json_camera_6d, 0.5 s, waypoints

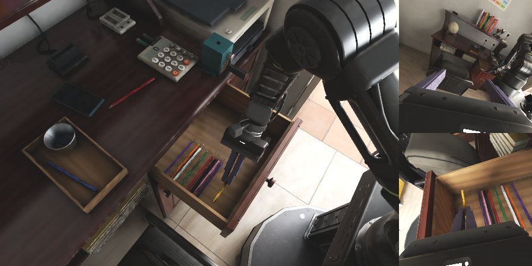R 82 129 748, -31 85 41, -83 -46 31, 6. L 303 573 121, -67 -38 64, 61 -77 19, 110. Camera 792, 5 -47 -88
{"right": {"position": [0.082, 0.129, 0.748], "rotation": [-0.457, 0.248, -0.854, -0.833, -0.456, 0.314], "gripper": 0.006}, "left": {"position": [0.303, 0.573, 0.121], "rotation": [-0.423, -0.516, -0.745, 0.611, -0.770, 0.187], "gripper": 0.110}}

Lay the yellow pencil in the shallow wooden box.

{"right": {"position": [0.034, 0.058, 0.592], "rotation": [-0.604, 0.054, -0.795, -0.582, -0.711, 0.394], "gripper": 0.003}, "left": {"position": [0.304, 0.573, 0.121], "rotation": [-0.422, -0.516, -0.745, 0.611, -0.769, 0.187], "gripper": 0.110}}
